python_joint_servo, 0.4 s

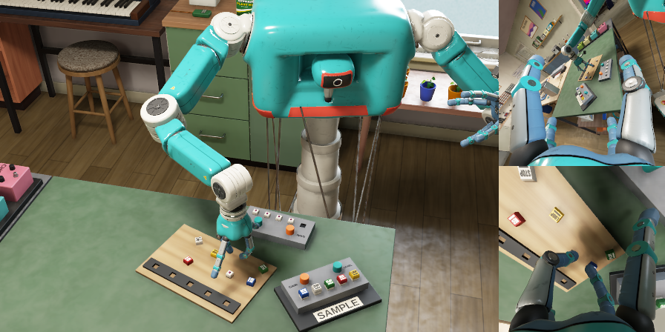R joints 61 44 -57 77 73 -88 -16, 535 -260 71, 0 1 -100, 54 84 0, 19, tips 0 -16 123, 92 0 112, 0 16 124, -91 0 113. L joints 14 42 22 115 -61 88 -130, 369 284 322, 15 -97 -21, -99 -16 3, 126, tips 0 73 123, 73 0 123, 0 -73 123, -73 0 123. Torso joints 466. Base. Camera 1543 -213 1125, -79 -1 -62, 1 100 -2
right.servo_j([1.059, 0.765, -0.997, 1.347, 1.272, -1.544, -0.283])
right.gripper.move(0.019)
right.move_thumb(0.000, -0.016, 0.123)
right.move_index(0.092, 0.000, 0.112)
right.move_middle(0.000, 0.016, 0.124)
right.move_ring(-0.091, 0.000, 0.113)
left.servo_j([0.250, 0.734, 0.391, 2.014, -1.063, 1.527, -2.272])
left.gripper.move(0.126)
left.move_thumb(0.000, 0.073, 0.123)
left.move_index(0.073, 0.000, 0.123)
left.move_middle(0.000, -0.073, 0.123)
left.move_ring(-0.073, 0.000, 0.123)
torso.move(0.466)
base.move(0.000, 0.000, 0.000)

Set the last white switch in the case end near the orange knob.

right.servo_j([1.052, 0.725, -1.003, 1.193, 1.253, -1.486, -0.373])
right.move_index(0.096, 0.000, 0.108)
right.move_middle(0.000, 0.015, 0.123)
right.move_ring(-0.094, 0.000, 0.110)
